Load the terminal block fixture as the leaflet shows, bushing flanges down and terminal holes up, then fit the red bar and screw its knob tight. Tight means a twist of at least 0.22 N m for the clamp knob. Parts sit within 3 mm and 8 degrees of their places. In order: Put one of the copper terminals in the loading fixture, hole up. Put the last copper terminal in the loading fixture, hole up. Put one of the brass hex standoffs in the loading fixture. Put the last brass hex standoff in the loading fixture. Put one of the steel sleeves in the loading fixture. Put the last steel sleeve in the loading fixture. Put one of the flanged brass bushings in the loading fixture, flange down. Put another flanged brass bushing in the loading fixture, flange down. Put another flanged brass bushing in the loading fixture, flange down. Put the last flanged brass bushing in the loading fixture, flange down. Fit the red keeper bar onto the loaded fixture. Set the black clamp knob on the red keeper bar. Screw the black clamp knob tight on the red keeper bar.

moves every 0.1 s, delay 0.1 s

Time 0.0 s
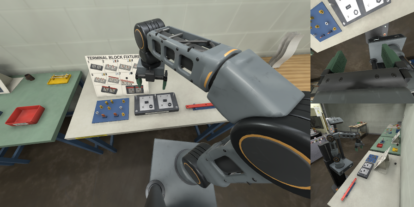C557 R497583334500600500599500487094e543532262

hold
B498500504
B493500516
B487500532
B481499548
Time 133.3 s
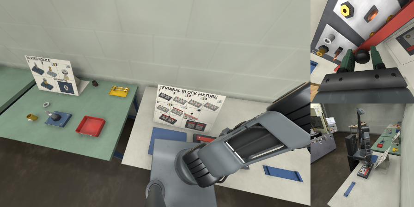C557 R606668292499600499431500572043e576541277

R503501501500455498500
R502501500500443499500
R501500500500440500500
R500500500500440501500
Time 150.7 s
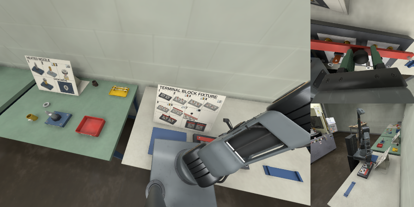C557 R607669292500600500594500534043e577541277

R500500500499444500500
R500499500499444500500
R500500500500444500500
R500500500500444500500
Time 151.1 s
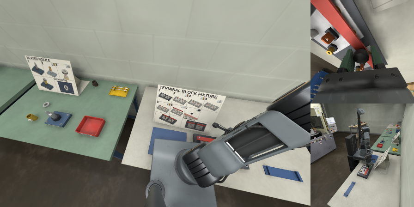C557 R607669293501600499538500593043e577541277

R500500500500446500460
R500500500500462500460
R500500500500485500460
R500500500500497500461
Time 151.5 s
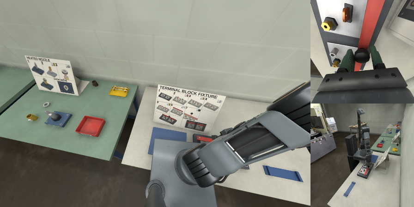C557 R607669292501600500475500597036e577541277

hold
hold
R500500500500502500500
R500500500500521500500
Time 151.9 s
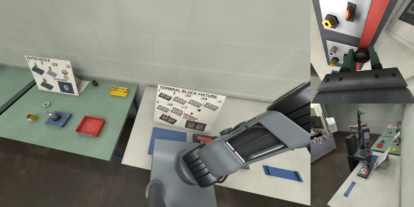C557 R607669292501600500475500597035e577541277

R500500500500544500500
R500500500500557500500
R500500501500560500500
R500500501501560500500
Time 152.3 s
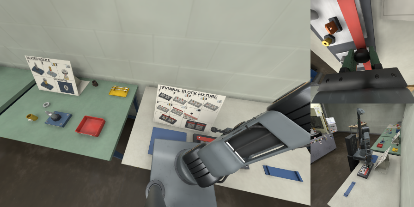C556 R607669292501600499547500588035e577541277

R501500502501561499500
R501500503501561499500
R502500503501561499500
R502500503501561499500
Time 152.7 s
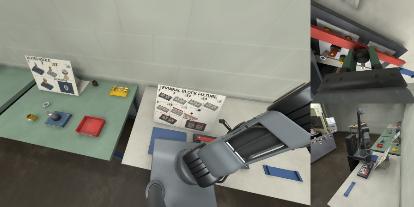C556 R606669292500600499598500518035e577541277

R503500504501561499500
R504500504501561498500
R504500504500561498500
R505500503500561498500
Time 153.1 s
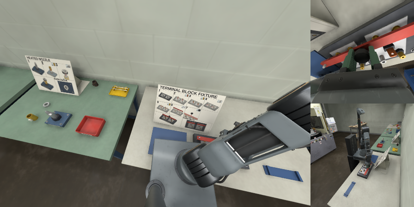C556 R606669292499600500575500434035e577541277

R505500503500561498500
R506500502500561498500
R506500502499561498500
R506500501499561498500
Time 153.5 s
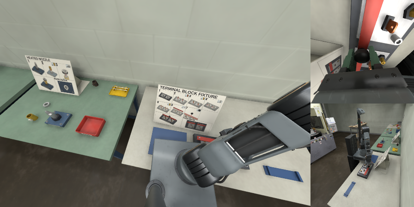C557 R606669292500600500495500400035e577541277

R507500501499560498500
R506500500499560499500
R506500499500561499500
R506500499500561499500
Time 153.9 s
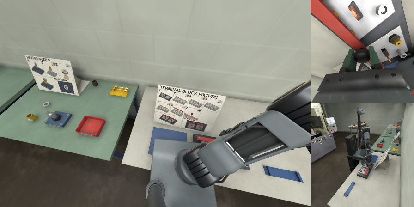C557 R606669292500600500419500441035e577541277

R505500498500561499500
R505500498500561499500
R504500498500560499500
R503500498500561499500
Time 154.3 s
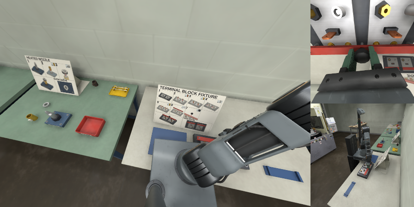C557 R607669293500600500404500527035e577541277

R503500498500559499500
R502500498500540499500
R502500498500516499500
hold
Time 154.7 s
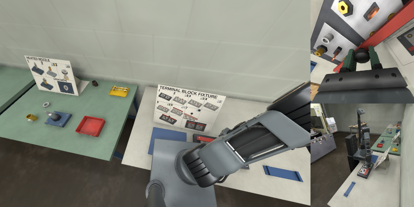C557 R607669293500600500434500575035e577541277

hold
R500500500500500500500
hold
hold
hold
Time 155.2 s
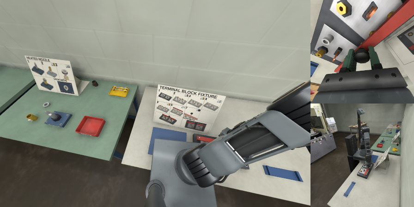C557 R607670293500600500435500576035e577541277

R500500499500500500514
R500500500500500500508
hold
hold
R500500499500494500500
